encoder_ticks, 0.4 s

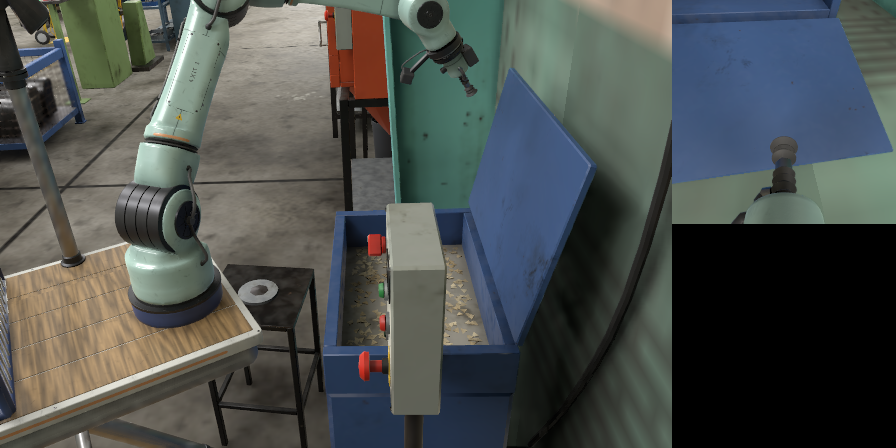R joints -38 33 -55 85 29 44 -1, 903 -131 1274, 51 -16 -85, 32 95 1, 40. Camera 122 -1017 1637, 40 77 -49, 87 -48 -5
1614,2423,1421,3010,2372,2553,2040,40

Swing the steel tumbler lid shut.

1806,2499,1482,2810,2389,2656,2076,40
